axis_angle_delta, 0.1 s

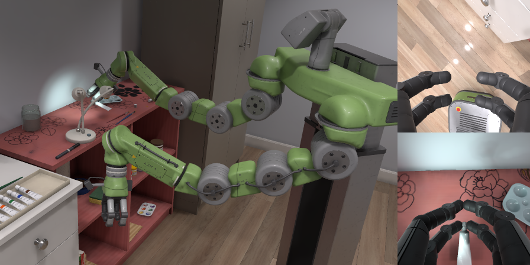R 569 -778 868, 46 -45 -77, -70 -71 -1, 0, tips 18 -7 146, 18 7 146, -18 11 147, -18 -10 147. L 621 -46 739, 11 26 -96, -1 -96 -27, 32, tips 18 24 130, 18 -24 130, -18 -24 130, -18 24 130. Camera 832 1010 1534, -36 -84 -41, -93 36 9

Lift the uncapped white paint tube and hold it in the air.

right position: -0.9 3.0 4.9; rotation: -0.29 -0.94 -0.18 2.7; gripper: 0.0; thumb: 0.0 0.2 -0.1; index: 0.0 -0.3 -0.1; middle: 0.0 -0.6 -0.2; ring: 0.0 0.6 -0.2
left position: -0.7 0.1 1.4; rotation: 0.93 -0.37 -0.08 18.0; gripper: 3.2; thumb: 0.0 0.0 0.0; index: 0.0 0.0 0.0; middle: 0.0 0.0 0.0; ring: 0.0 0.0 0.0
